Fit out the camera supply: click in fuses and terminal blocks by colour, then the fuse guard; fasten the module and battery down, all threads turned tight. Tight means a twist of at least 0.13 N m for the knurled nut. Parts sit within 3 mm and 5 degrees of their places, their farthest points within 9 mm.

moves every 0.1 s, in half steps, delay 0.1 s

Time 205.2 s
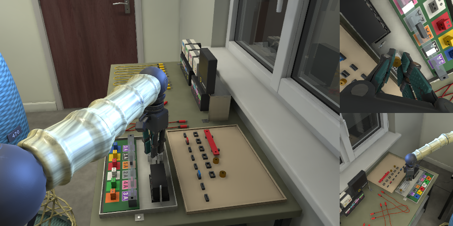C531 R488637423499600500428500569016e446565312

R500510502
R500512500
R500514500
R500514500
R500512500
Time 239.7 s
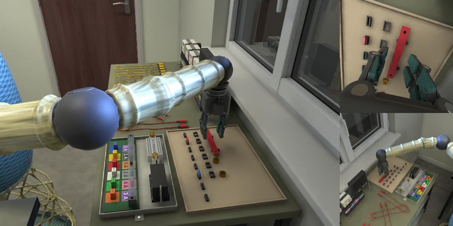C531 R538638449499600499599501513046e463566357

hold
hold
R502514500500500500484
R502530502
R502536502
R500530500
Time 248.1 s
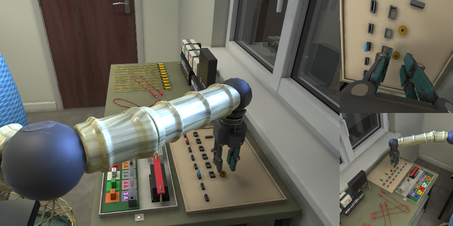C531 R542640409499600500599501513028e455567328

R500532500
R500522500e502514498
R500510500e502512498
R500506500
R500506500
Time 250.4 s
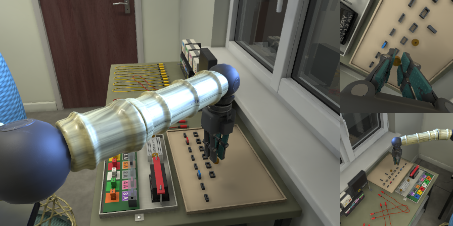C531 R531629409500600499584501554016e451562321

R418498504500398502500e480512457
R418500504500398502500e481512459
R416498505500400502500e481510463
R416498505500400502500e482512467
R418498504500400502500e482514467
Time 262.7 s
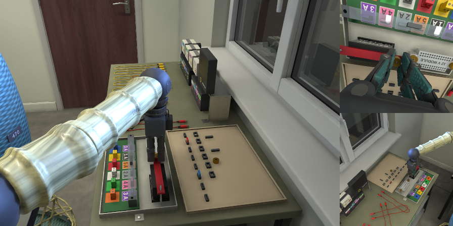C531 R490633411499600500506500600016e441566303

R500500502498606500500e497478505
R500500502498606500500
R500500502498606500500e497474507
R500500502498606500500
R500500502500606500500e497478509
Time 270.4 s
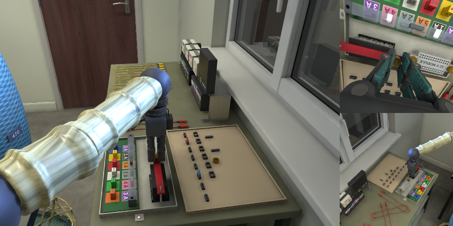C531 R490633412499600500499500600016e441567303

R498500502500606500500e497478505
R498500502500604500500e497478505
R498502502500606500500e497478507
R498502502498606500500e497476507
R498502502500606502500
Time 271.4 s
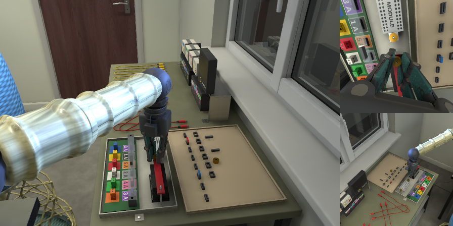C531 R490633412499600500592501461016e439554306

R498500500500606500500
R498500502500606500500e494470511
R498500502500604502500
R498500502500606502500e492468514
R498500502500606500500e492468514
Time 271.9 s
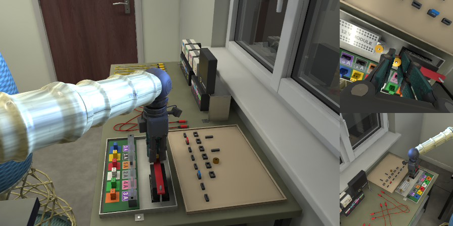C531 R490633411499600500518500402016e437546308

R498500502500606500500e493466516
R498500500500606500500e491464518
R498500502500604500500
R498500502500604500500e490460522
R498500502500606500500e490462522
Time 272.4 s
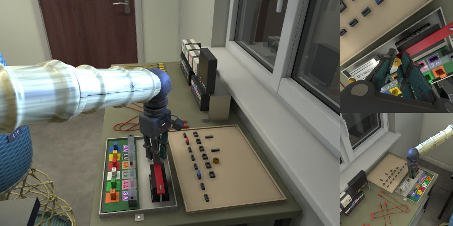C531 R490633411499600500428500431016e434536313

R498500502500610500500e489458528
R498500500500610500500
R498500500500608502500e486452535
R498500500498584502500e491466528
R498500500498542500500
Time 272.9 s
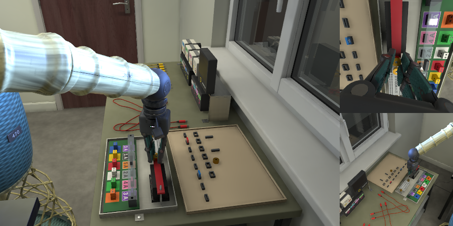C531 R490633411499600500403499524016e431524321

hold
R498500500500500500500
hold
R498500500500498500510
R498500500500498500509
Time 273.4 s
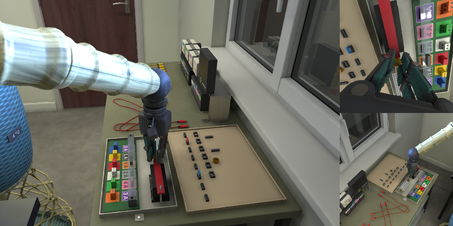C531 R490633411499600500406499534016e430521323

hold
hold
R502498502500486500500e497490509
R500498502500462500500e498488511
R500498502500434500500
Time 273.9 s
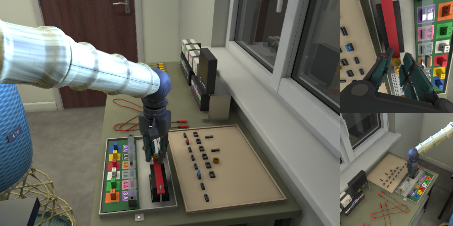C531 R490633411499600500403499526025e430521323

R500500500500410500500e512536474
R502502498500396500500e516550463
R500502500500392500500e516550465
R498500502500392500500e513546469
R498500502500390500500e514546473
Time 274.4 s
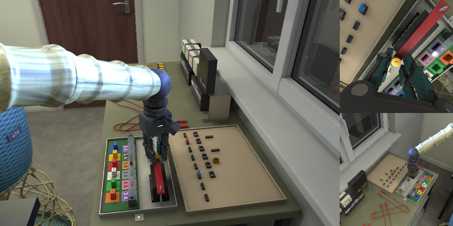C531 R490633411499600500419499442025e432529317

R500500500500390500500e512544476
R500500500500392500500e510542478
R500502500500392500500
R500500500500394500500e511540484
R500500502500396500500
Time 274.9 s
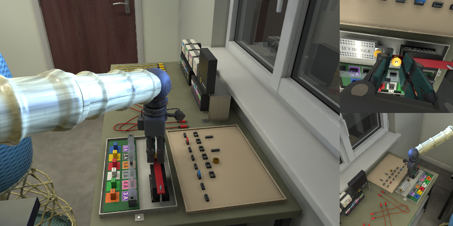C531 R490633411499600500507500400025e435540311

R500502502500396500500e510536486
R498500502500396500500
R498500500500396500500e508534488
R500500500500396500500
R500500500500396500500e506532491
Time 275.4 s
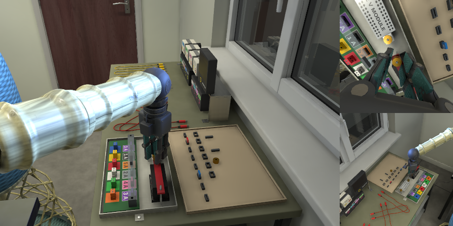C531 R490633412499600500587501450025e438549307

R500500502500400500500
R500500500500416500500e505524493
R500500500500438500500
R500500502500466500500
hold
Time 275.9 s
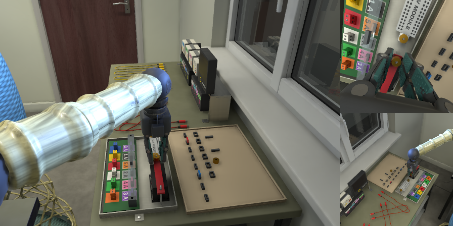C531 R490633412499600499597501523025e439556305

hold
R498500500500500500475
hold
R500500500
hold
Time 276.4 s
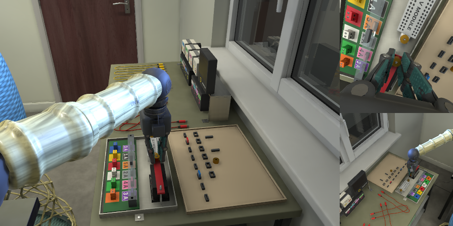C531 R490633412499600499597501525017e439556305

R498500500500506500500
R498500500500528500500e500500500
R498500500500552500500
R498500500500578500500e497484505
R498500500500598500500
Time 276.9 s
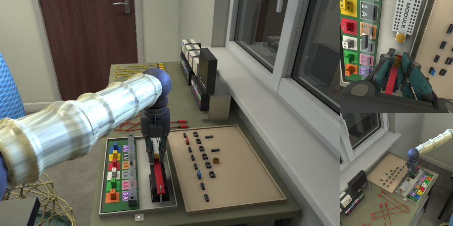C531 R490633412499600499600501498016e439555306

R498500500500606500500e494470509
R498500500500606500500
R498500500500606500500e492468510
R498500500500608502500e492468512
R498500500500608502500e492468514
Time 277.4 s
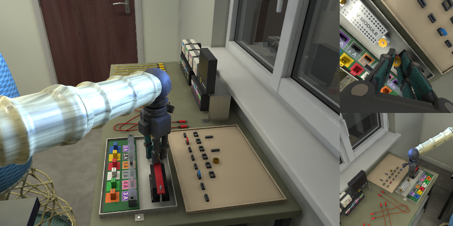C531 R490634411499600500555500416016e437547308

R498498500500608500500e493466516
R498498502498606500500e493466517
R498498502500606500500
R498498502500606500500e490458522
R498498502500606502500e490460522
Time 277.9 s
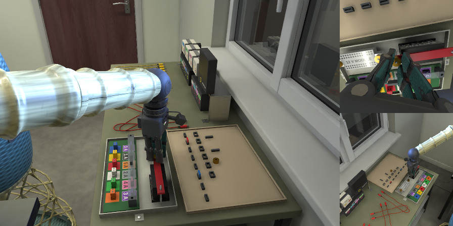C531 R490634411499600500460500409016e435537312

R498498502500606502500e488458526
R498498502498602500500e489458528
R498498502498584500500
R498498502500560500500
R498498502500532500500e497488509
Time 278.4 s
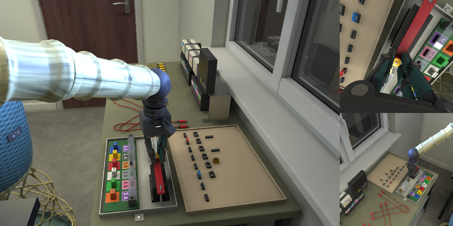C531 R490634411499600500404499473016e432527319

hold
hold
R498498502500500500511
hold
hold
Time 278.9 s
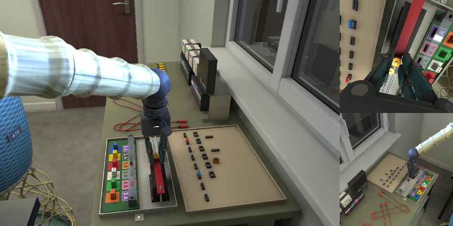C531 R490634411499600500402499482027e431525320

hold
hold
R504492501500492500500
R511478502500480500500
R523474506500456502503
R541482511500428500504e524538496
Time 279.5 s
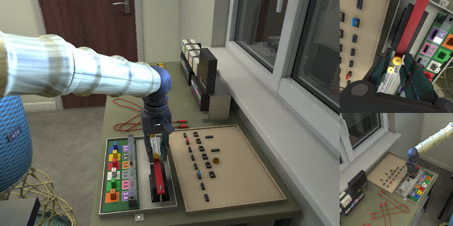C531 R491631412499600500403499475027e431525320

R551494515500410500500e536556498
R555500515500404500500e537556502
R553498515500402500500e536552508
R551498515500400500504e532548511
R553500515502400500500e531546513
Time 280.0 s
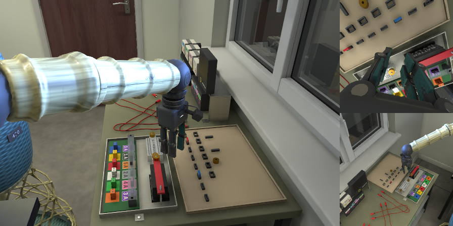C531 R504629415498600500450499413031e439538320

R554502517502402500500e531546517
R551502515500404498500e530544519
R551500515500404498500e528542519
R551500515502406498504e526538522
R551500513502406498500e525536524
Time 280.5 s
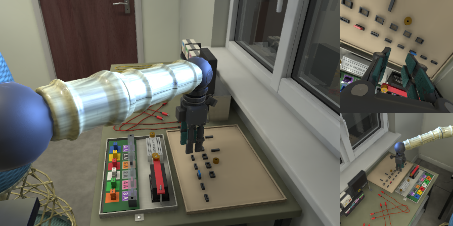C531 R518629419498600500539500408035e448550325

R549502514500406498500e525536528
R549504514500406498500e526536532
R549510516500406500504e524536532
R551520513500408500500e522538533
R545528512500418498500e522540531
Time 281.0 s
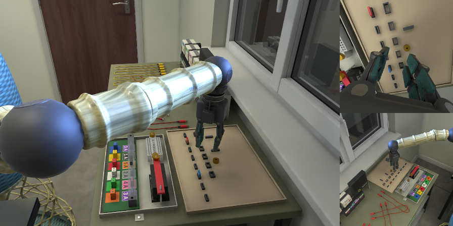C531 R532630423498600500596502471044e455560332

R526540510502448498500
R511542504502476498500
R502526500
hold
hold
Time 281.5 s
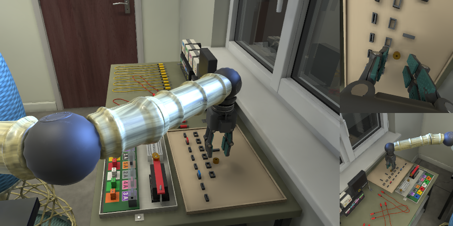C531 R539639424499600500599501513043e458568337

hold
R500500500500500500485
hold
hold
hold
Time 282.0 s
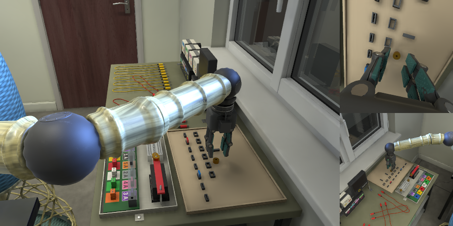C531 R539639424499600500599501513029e458568337

R500504500
R500516500
R502530502
R502534502e504522499
R500530500
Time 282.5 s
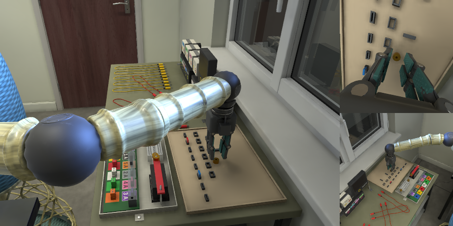C531 R539642425499600500599501513028e459569337

R498518498
R498508500
R500506502
R500508500
R500506500
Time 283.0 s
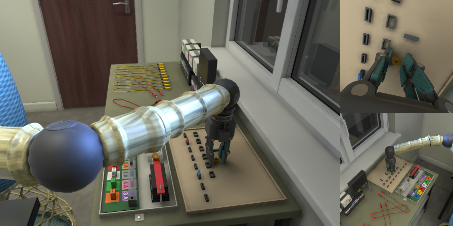C531 R539647425499600500599501513029e459572337

hold
hold
R500502500500500500471
R500500500
hold
R500500500
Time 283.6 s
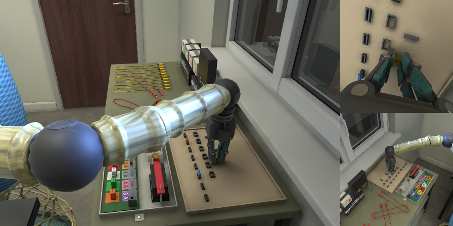C531 R539647424499600500599501513017e459572337

hold
hold
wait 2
Re499486504
R500500502e497458517
Re492438524
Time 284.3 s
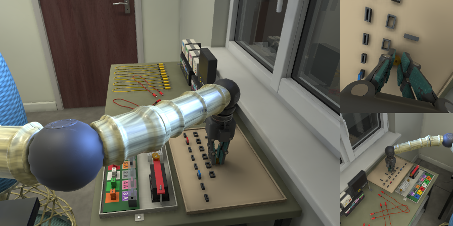C531 R539647424499600500599501513016e459571337

Re491434528
Re489434532
Re488434537
R500500502e489438541
Re487440543
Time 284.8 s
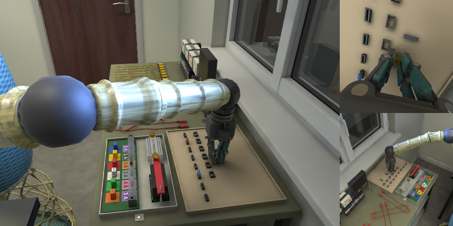C531 R539647424498600500599501513016e457554345

Re488444545
Re486448547
Re486454545
R500498500500500498500
hold
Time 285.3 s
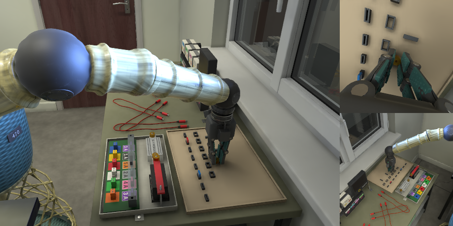C531 R539647424498600500599502513016e453539357

R500500500
hold
hold
R500480500
R498456498500498500500
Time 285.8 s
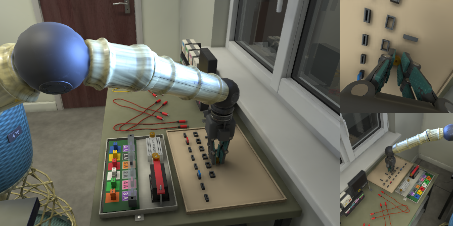C531 R539647425499600500599501513016e453538358

R493430493500492500500
R483420485500480500500
R461434462500452500500
R441460439500426500500e463476407
R430482427500414502500e462494389
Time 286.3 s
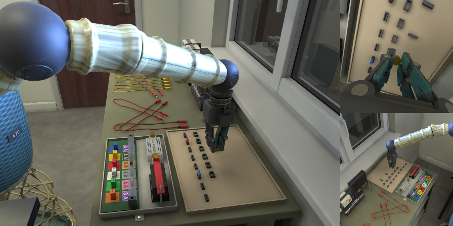C531 R535631421500600500595500531016e447529351

R428494425498408502500e462504389
R427498430498406502500e460508391
R425498430500408502500e457512392
R426498426500408502500e451516395
R426500426500408502500e449524397
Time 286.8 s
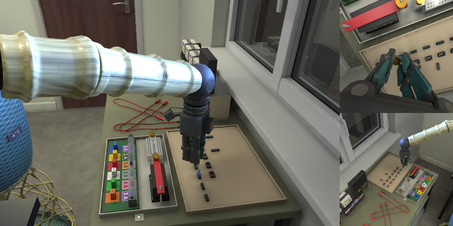C531 R515628401500600500540500592016e435529322

R426500428498410502500e446526402
R431498433498414502500e448528410
R444498447500430502500
R461500462500450502500
R480502481498474502500
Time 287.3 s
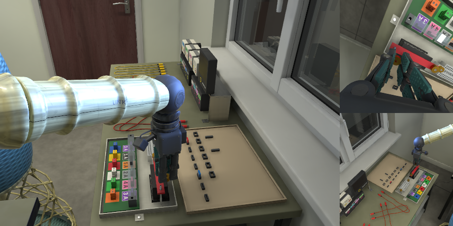C531 R496627384500600500463500593016e421535297

hold
hold
R500500500500500500500
hold
R500502500
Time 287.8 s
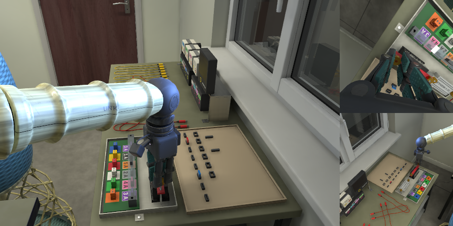C531 R494627381499600500452500588016e419536294

R500508500
R500512500
R500512500
R500510500
R498512500
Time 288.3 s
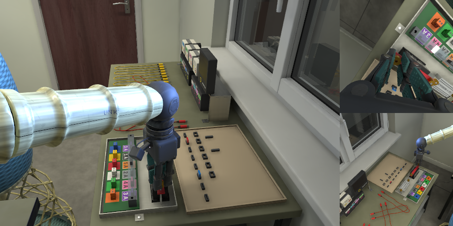C531 R494629381499600500452500588016e419537294

R498514500
R498514500
R498510500
R498508500500500500500
hold
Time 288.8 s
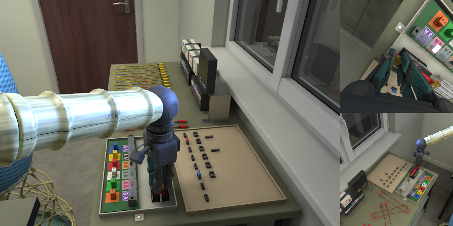C531 R494632381499600500452500588015e420537294

hold
R498504500
R500500500500500500510
hold
hold
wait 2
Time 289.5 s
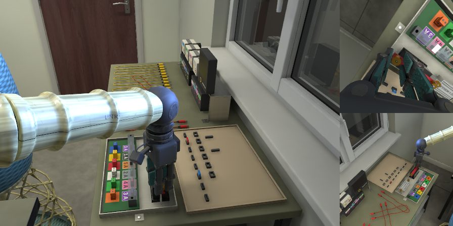C531 R494632381499600500453500588026e420537294

R500500502
R500504502500500500474
hold
hold
hold
hold
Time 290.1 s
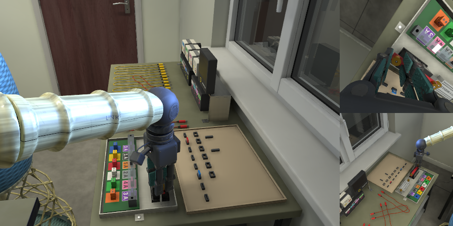C531 R494633381499600500452500588026e420538294

R500500500
hold
hold
hold
R500502500
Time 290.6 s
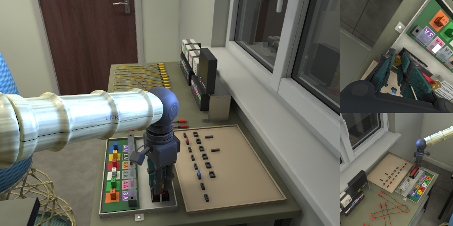C531 R494633381499600500453500588016e420538294

R500504500
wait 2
R500504500500542500500e501494506
R500504500500586500500
R500504500498604500500e496466521
R500504500498606500500
R500506500500608500500e497462527
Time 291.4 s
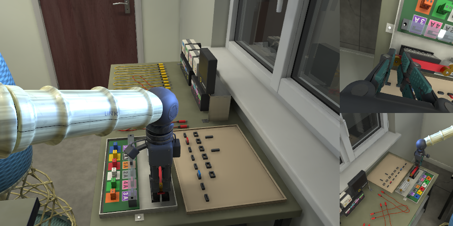C531 R494633381499600500501500600016e419533297

R500506500498610500500
R500506502498612500500e496458535
R500506502500612500500
R500506502500612500500
R500504502498612500500e496452547
